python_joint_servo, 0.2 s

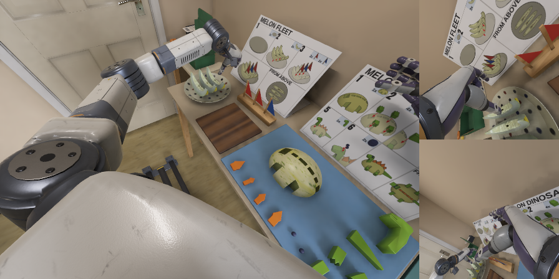R joints 36 46 -22 117 -127 34 -83, 601 -141 349, 30 95 -4, 95 -30 3, 96, tips 15 -12 123, 21 106 124, 4 106 125, -13 107 122, -28 104 102. L joints 70 43 -63 72 54 -57 -4, 742 324 136, 19 29 -94, -90 44 -5, 51, tips 15 -2 127, 15 -91 126, 6 -43 75, -10 -40 66, -21 -39 59. Torso joints 620. Base. Camera 111 38 559, 48 30 -83, 53 -85 0
right.servo_j([0.621, 0.806, -0.391, 2.042, -2.215, 0.589, -1.441])
right.gripper.move(0.096)
right.move_thumb(0.015, -0.012, 0.123)
right.move_index(0.021, 0.106, 0.124)
right.move_middle(0.004, 0.106, 0.125)
right.move_ring(-0.013, 0.107, 0.122)
right.move_little(-0.028, 0.104, 0.102)
left.servo_j([1.226, 0.746, -1.096, 1.258, 0.946, -1.001, -0.063])
left.gripper.move(0.051)
left.move_thumb(0.015, -0.002, 0.127)
left.move_index(0.015, -0.091, 0.126)
left.move_middle(0.006, -0.043, 0.075)
left.move_ring(-0.010, -0.040, 0.066)
left.move_little(-0.021, -0.039, 0.059)
torso.move(0.620)
base.move(0.000, 0.000, 0.000)

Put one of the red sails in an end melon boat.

right.servo_j([0.624, 0.806, -0.390, 2.042, -2.214, 0.592, -1.440])
left.servo_j([1.265, 0.697, -1.137, 1.351, 0.847, -1.090, 0.134])
left.gripper.move(0.046)
left.move_thumb(0.015, -0.005, 0.124)
left.move_index(0.015, -0.083, 0.125)
left.move_middle(0.006, -0.043, 0.074)
torso.move(0.618)
